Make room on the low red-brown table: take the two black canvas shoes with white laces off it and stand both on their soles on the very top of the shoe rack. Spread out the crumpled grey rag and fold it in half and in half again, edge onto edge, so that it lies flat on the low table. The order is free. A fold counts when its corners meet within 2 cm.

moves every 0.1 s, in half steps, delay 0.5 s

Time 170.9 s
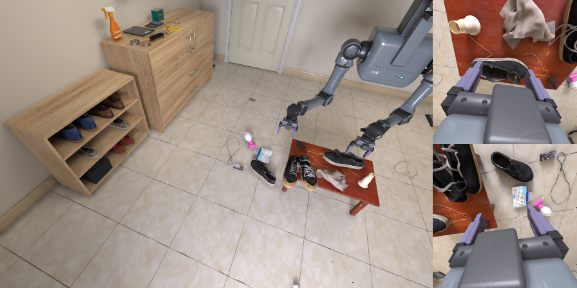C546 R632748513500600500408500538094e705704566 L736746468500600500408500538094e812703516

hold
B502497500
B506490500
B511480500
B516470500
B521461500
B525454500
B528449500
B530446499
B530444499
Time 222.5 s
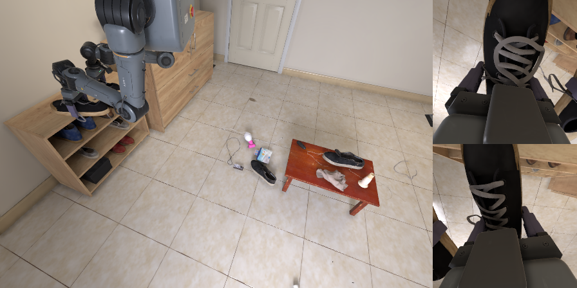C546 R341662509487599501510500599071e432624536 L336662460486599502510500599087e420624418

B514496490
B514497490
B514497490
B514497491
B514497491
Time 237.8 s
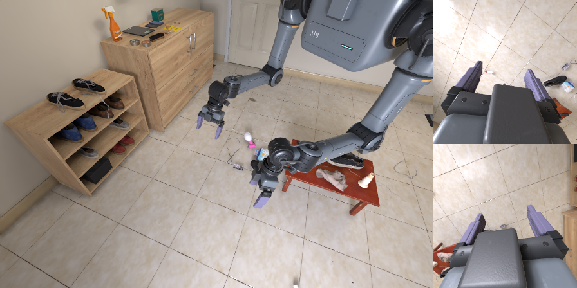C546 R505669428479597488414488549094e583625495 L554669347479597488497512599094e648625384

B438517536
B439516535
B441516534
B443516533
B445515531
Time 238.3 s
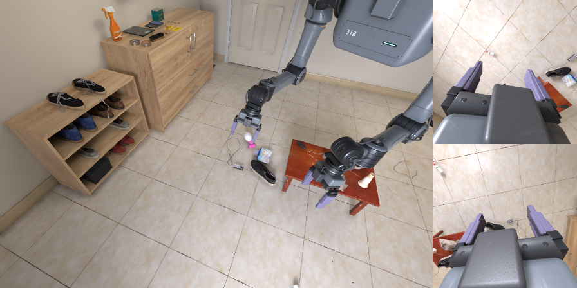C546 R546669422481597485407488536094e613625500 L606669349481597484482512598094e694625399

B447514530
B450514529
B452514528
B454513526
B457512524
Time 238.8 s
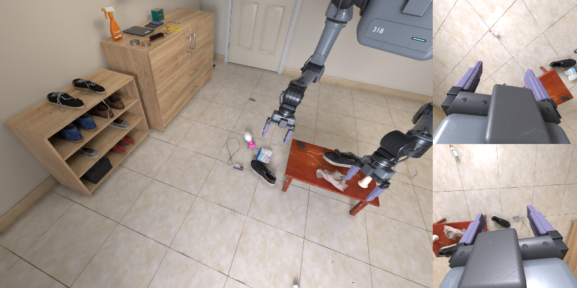C546 R582669422483597483404488524094e638625508 L652669357484597482470512595094e732625418

B460511523
B463510522
B465510520
B468510518
B471509517
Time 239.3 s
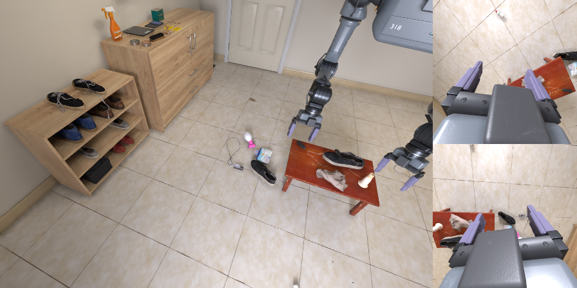C546 R612669425485597481402488513094e658625517 L687669368486597480460512591094e761625437

B474507515
L498500499 B477506513
B480506511
B483505510
B486504508
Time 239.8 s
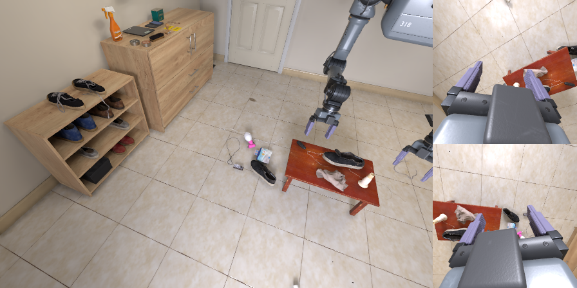C546 R632669429487597480401488506094e672625524 L712669378487597479453512587094e781625453

B490503506
B493502504
B496501502
hold
hold
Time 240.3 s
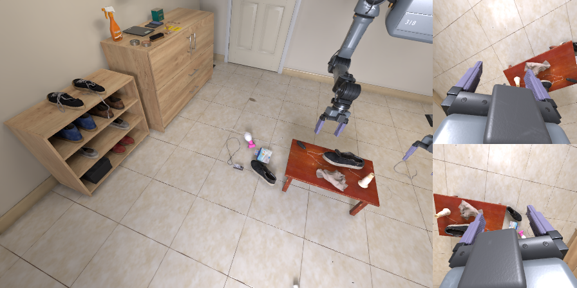C546 R644669433488597479401488501094e679625529 L726669385488597479449512585094e791625462

hold
hold
hold
hold
R500502500 L500502500
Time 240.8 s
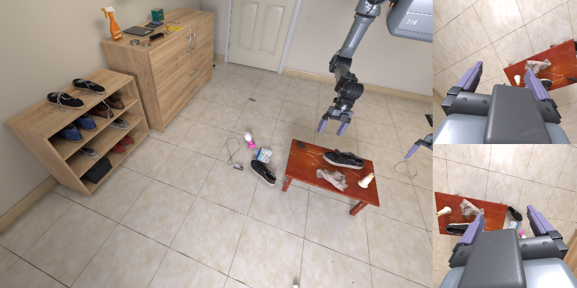C546 R645669433488597479401488501094e681625530 L728669386488597479449512585094e793625464

R500510500e500510500 L500510500e500510500
R500518500e500520500 L500518500e500520500
R500524500e500526500 L500524500e499526502
R500530500e500532500 L500530500e499532502
R500538500e500538500 L500538500e500538500
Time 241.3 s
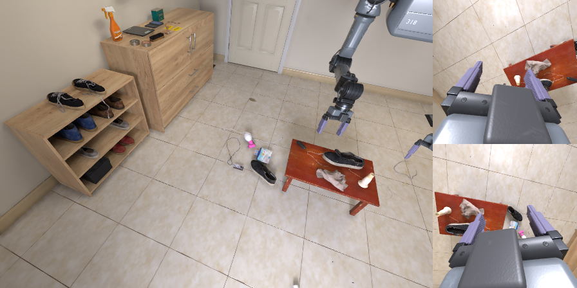C546 R645669433488597479401488501094e681625530 L728669386488597479449512585094e793625464

R500544500e499540502 L500544500e501540498
R500550500e499540502 L500550500e505540497
R500548500e499540502 L500548500e504540498
R500542500e500540500 L500542500e501540498
R500540500e500540500 L499540502e500540500
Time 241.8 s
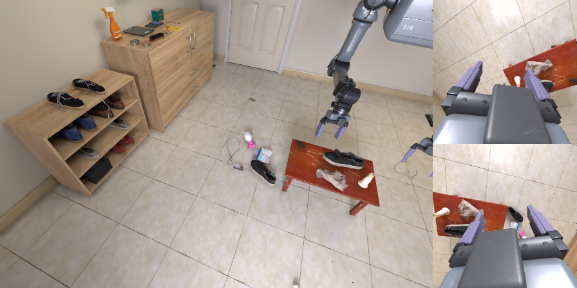C546 R645677433488597479401488501094e681633530 L728677386488597479449512585094e793633464

R500540500e500540500 L500538500e500540500
R500540500e500540500 L500540500e500540500
R500538500e500540500 L500538500e499540502
R500538500e500540500 L500538500e499540502
R500538500e500540500 L500538500e499540502
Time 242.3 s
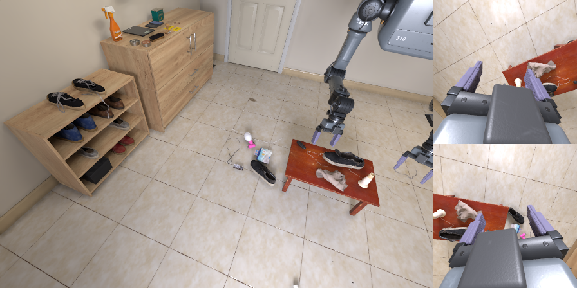C546 R645690433488597479401488501094e681645530 L728690386488597479449512585094e794644463

R500540500e500540500 L500540500e500540500
R500540500e500540500 L500540500e500540500
R500538500e500540500 L500538500e500540500
R500536500e500540500 L500538500e498540499
R500540500e500540500 L498540499e500540500
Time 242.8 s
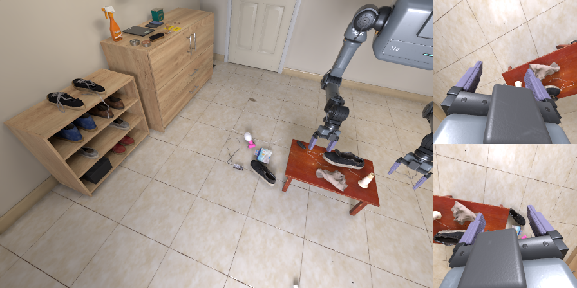C546 R645701433488597479401488501094e680656530 L728701386488597479449512585094e794656464

R500540500e500540500 L498540499e500540500
R500538500e500540500 L500538500e500540500
R500540500e500540500 L500540500e500540500
R500540500e500540500 L500540500e500540500
R500540500e500540500 L502540501e500540500
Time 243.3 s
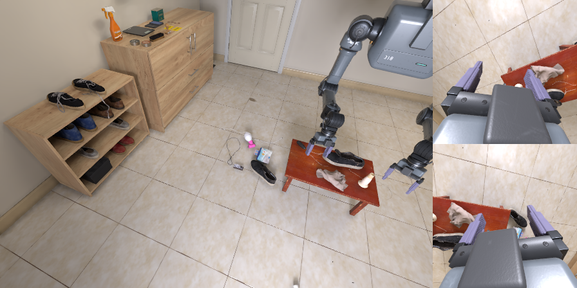C546 R645712433488597479401488501094e680667530 L728712386488597479449512585094e794667463

R500542500e500540500 L500540500e500540500
R500540500e500540500 L500538500e500540500
R500538500e500540500 L500538500e500540500
R500540500e500540500 L500540500e500540500
R500540500e500540500 L500540500e500540500
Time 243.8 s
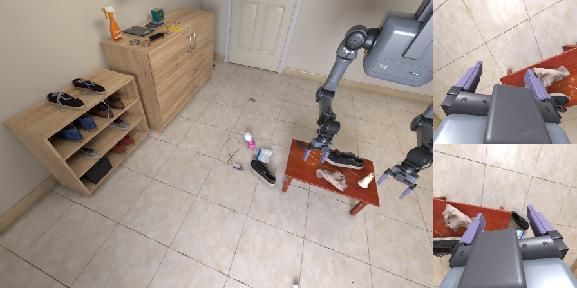C546 R645723433488597479401488501094e680678530 L728724386488597479449512585094e794678463

R500538500e500540500 L500540500e500540500
R500540500e500540500 L500540500e500540500
R500540500e500540500 L500540500e500540500
R500540500e500540500 L500540500e500540500
R500538500e500540500 L500538500e499540502
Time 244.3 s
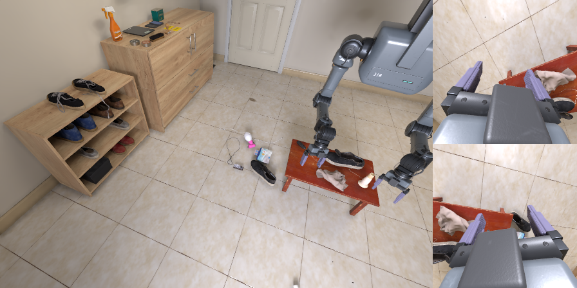C546 R645735433488597479401488501094e680689530 L728735386488597479449512585094e794689463

R500534500e501540498 L500534500e496540502
R500526500e501540498 L500526500e495540503
R500518500e501528498 L500518500e496528502
R500512500e500514500 L500512500e500514500
hold
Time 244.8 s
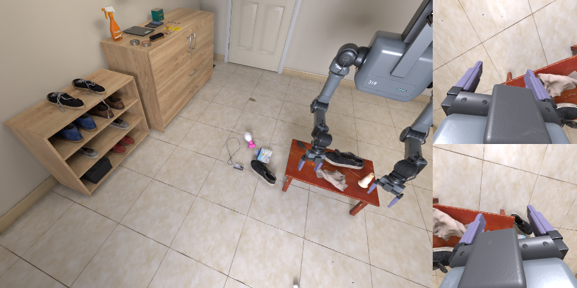C546 R645746433488597479401488501094e680701530 L728746386488597479449512585094e793700463

hold
R502502501500500500460 L502502501500500500460
R509504505500498500460 L502504507500504500460
R521506512500496500460 L502506513498512499460
R540510524502492501500 L506512524498520496500
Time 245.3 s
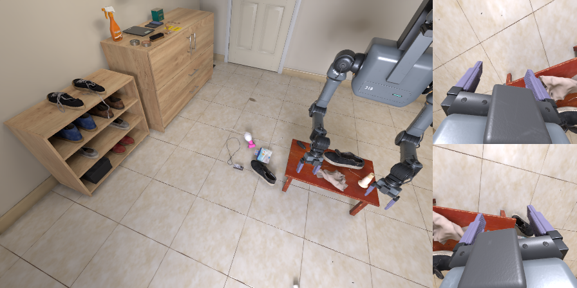C546 R645750433488597479401488501094e681707530 L728750386488597479449512585094e792707464

R558514531502488501500 L509516533498528496500
R567516535502488501460 L508516541498532496460
R568516537502488501460 L509516542498534496460
R566516537502486501472 L509516542498534496470
R566516537502486501500 L509516539498534496500
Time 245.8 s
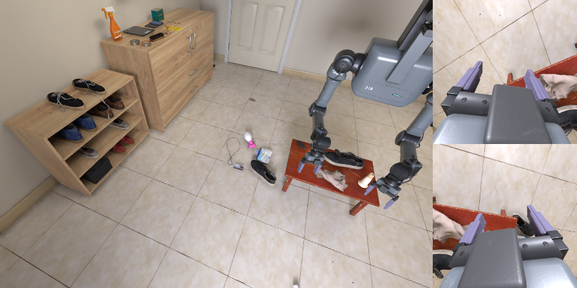C546 R650751436488597479401487497082e681707534 L728751389488597479457514589085e794707466

R568516534502486501500 L509516539498534496500
R570516535502486501500 L509516539498534496500
R568516537502486501500 L509516539498534493500
R568516537502486501500 L509516539498534493500
R568516534502486501500 L508516541498534496500
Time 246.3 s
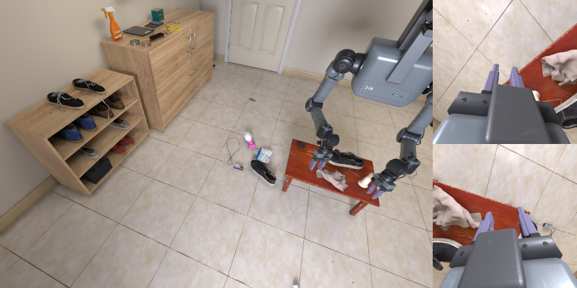C546 R669756446489597479402486485045e678705548 L731756400485597481488517598026e800707472

R568516534500486500500 L508516541498534496500
R570516535500486500500 L511516540498534496500
R570516535503486500500 L511518540498534496500
R570516535503486500500 L509516539498534496500
R571516537502488501500 L510516537498534496500
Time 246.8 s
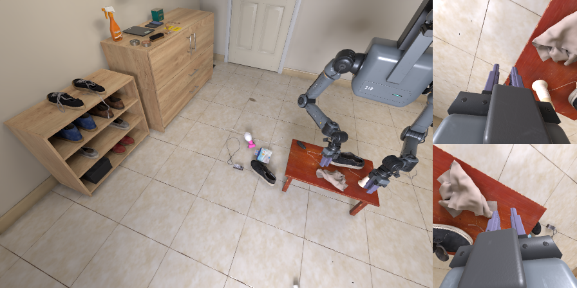C546 R688760456490597479406484471026e664702553 L733760411484597484521519596026e809706474

R568516537502486501500 L509516539498534496500
R566518537502486501500 L509516539498534496500
R564524533506488500500 L506522539500530494500
R557530522507490498500 L503532537504526493500
R549542507510492495500 L496544536508518494500
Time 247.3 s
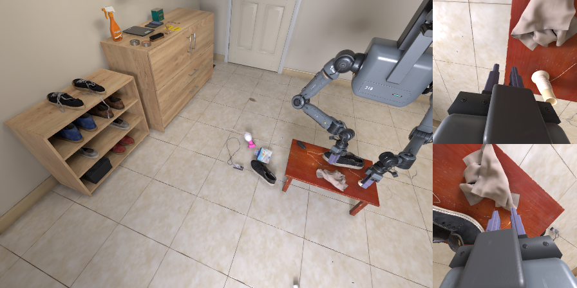C546 R708764466491597479410483460026e652699545 L736765423484598487552519583026e819703471

R533552491511496493500 L487552534511510493500
R522552487512498492500 L484552526511504493500
R514544486511500493500 L485544521511500493500
R509532489508500496500 L488530514508498496500
R505520494504500498500 L494520508504500498500
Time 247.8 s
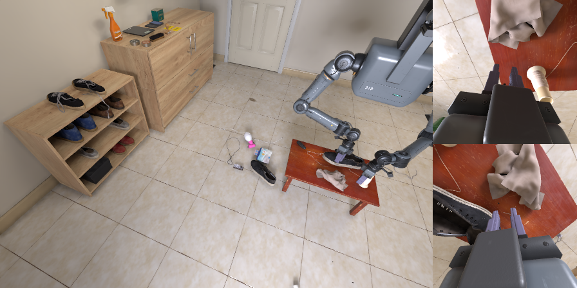C546 R724772473494598483415486450026e657702537 L737773433487599493573515567026e823701465

R503508497501500498500 L499510504503500500500
hold
L500500500
hold
hold
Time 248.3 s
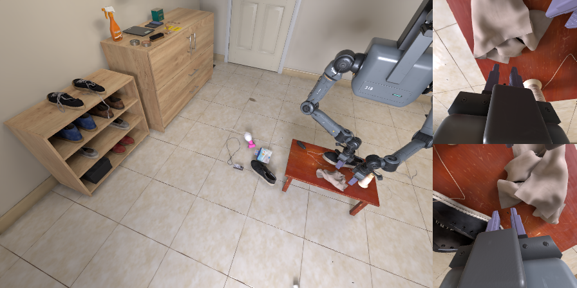C546 R728783470499600491415494448026e671705540 L734783438491600501575506566026e816703464

hold
R500500497
L501500498
hold
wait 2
R504518493 L498518506
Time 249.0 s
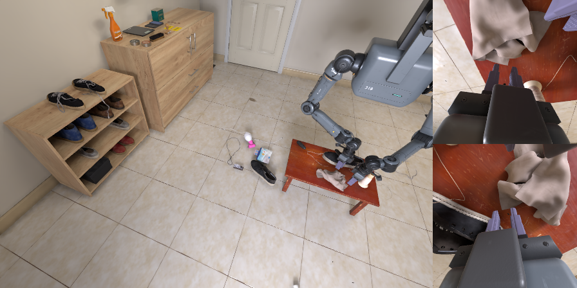C546 R728783470499600492415495448026e671705541 L734783438491600502574505567026e816703464

R509538489 L494536510
R510538488 L495538509
R506532492 L498532506
R503526497 L500526503
R500520500 L500520503
R499510502 L499512502
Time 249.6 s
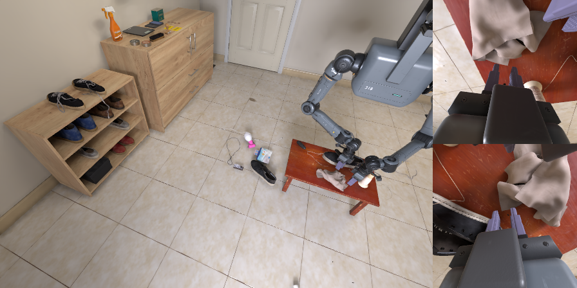C546 R728786469499600492415495448026e673706538 L733786439491600502574505567026e816703462

R499510502 L500512503500500500500
hold
hold
R499508502497500500493 L500508503500500503492
R499506502497500500475 L500506503500500503474
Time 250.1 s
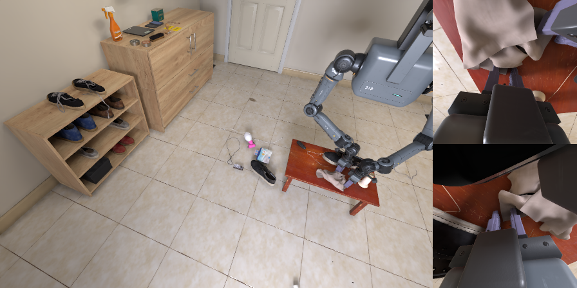C546 R729793467499600492415495448026e675706536 L733792440492600502575505567026e815703459

hold
hold
hold
hold
hold
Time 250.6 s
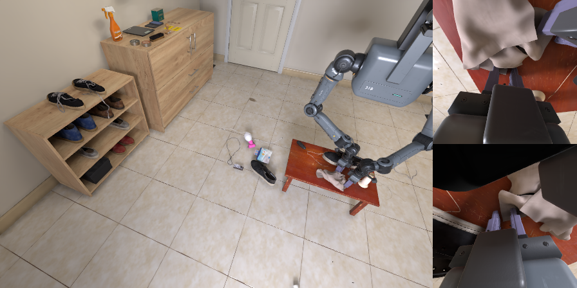C546 R729793467500600492415496448026e675706536 L733793440493600502575504566026e815703459

R497502503 L500502503
R497484503 L499484502
R497466503 L499466502
R499464504 L499464502
R499474502 L502474501
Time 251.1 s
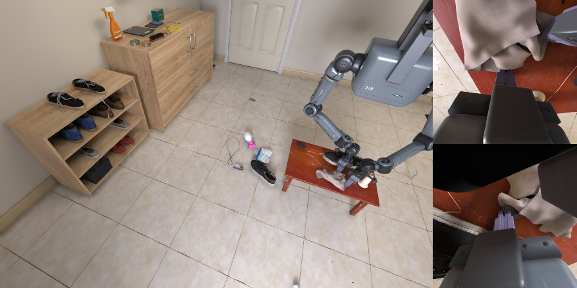C546 R730793467500600491415495448002e674706536 L733793440492600502575505567002e815703459

R501486498 L501486498
hold
hold
L499500502
hold
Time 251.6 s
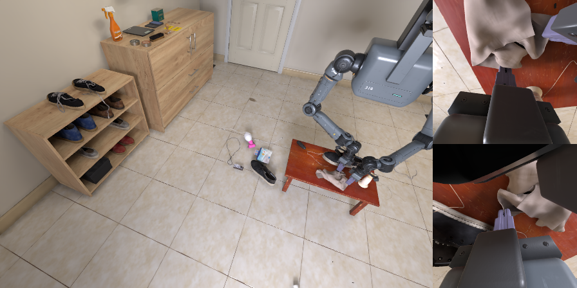C546 R729786468499600491415495448002e673706538 L733786440491600502574505567002e816703462

hold
hold
R502502501 L500502503
hold
hold
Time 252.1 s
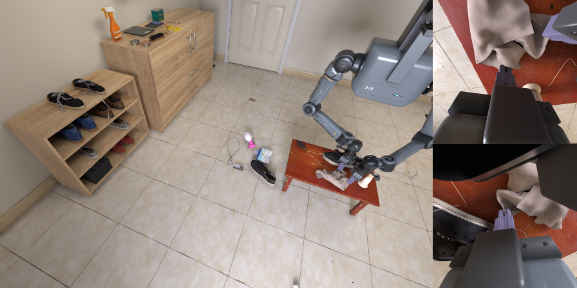C546 R729785467499600491415495448002e673706538 L733785440492600502575505566002e816703463

hold
R486492498500498503500 L497492495499500502500
R469482497499496504500 L492482488496500502500
R444468495496494507500 L487468478492498504500
R423458495495490512500 L482456472489498507500
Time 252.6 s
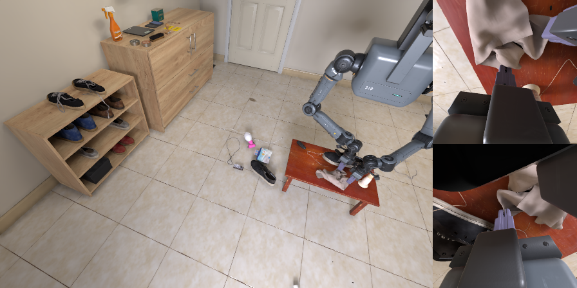C546 R730785467499600491415495448002e673706538 L733785441492600502575505566002e816703463

R411450493497488513500 L477450468489498507500
R407448492497488513500 L477448468488498508500
R408448491496488515500 L477448468488496508500
R411450491494488513500 L477450468489496507500
R412454486493488512500 L473454470489494507500
